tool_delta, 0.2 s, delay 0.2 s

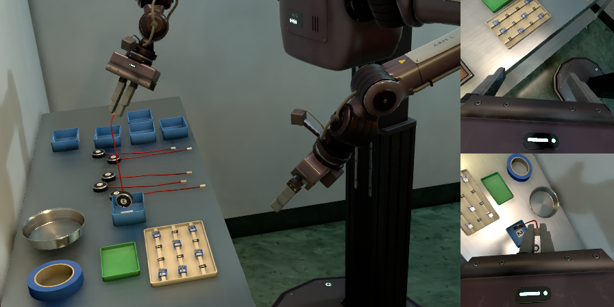R -296 507 1377, -47 81 -35, -88 -38 28, 9. L 83 609 1122, -51 79 35, 57 -1 82, 110. Base. Camera 792, -3 42 91, 100 7 0

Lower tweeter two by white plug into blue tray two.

R499500499500500499491 L500500500
